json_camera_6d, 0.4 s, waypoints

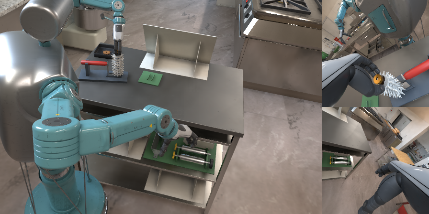R 55 143 923, -9 75 66, 88 -25 40, 96, tips 15 -12 123, 21 106 124, 4 106 125. L -232 -301 1423, -9 74 66, -19 -67 72, 33, tips 15 -23 124, 24 -71 125, 6 -71 125. Base. Camera 904, 9 -75 -66
{"right": {"position": [0.055, 0.143, 0.923], "rotation": [-0.465, -0.613, 0.639, 0.881, -0.250, 0.402], "gripper": 0.096, "thumb": [0.015, -0.012, 0.123], "index": [0.021, 0.106, 0.124], "middle": [0.004, 0.106, 0.125]}, "left": {"position": [-0.232, -0.301, 1.423], "rotation": [-0.978, 0.056, -0.200, -0.186, -0.666, 0.722], "gripper": 0.033, "thumb": [0.015, -0.023, 0.124], "index": [0.024, -0.071, 0.125], "middle": [0.006, -0.071, 0.125]}, "base": [0.000, 0.000, 0.000]}

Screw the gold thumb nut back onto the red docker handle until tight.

{"right": {"position": [0.055, 0.143, 0.923], "rotation": [-0.465, -0.612, 0.639, 0.881, -0.249, 0.402], "gripper": 0.096, "thumb": [0.015, -0.012, 0.123], "index": [0.021, 0.106, 0.124], "middle": [0.004, 0.106, 0.125]}, "left": {"position": [-0.232, -0.301, 1.421], "rotation": [-0.498, 0.535, -0.682, -0.862, -0.388, 0.325], "gripper": 0.033, "thumb": [0.015, -0.024, 0.124], "index": [0.024, -0.071, 0.125], "middle": [0.006, -0.071, 0.126]}, "base": [0.000, 0.000, 0.000]}
